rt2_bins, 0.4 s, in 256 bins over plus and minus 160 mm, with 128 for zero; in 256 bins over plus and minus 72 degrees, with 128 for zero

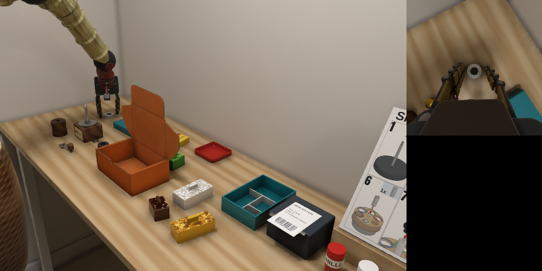R 835 214 33, 32 31 -89, 70 -72 -1, 56. Base. Camera -283 -847 625, 80 43 -43, 48 -88 2

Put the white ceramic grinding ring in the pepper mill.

0 128 128 127 128 128 128 224 128 128 128
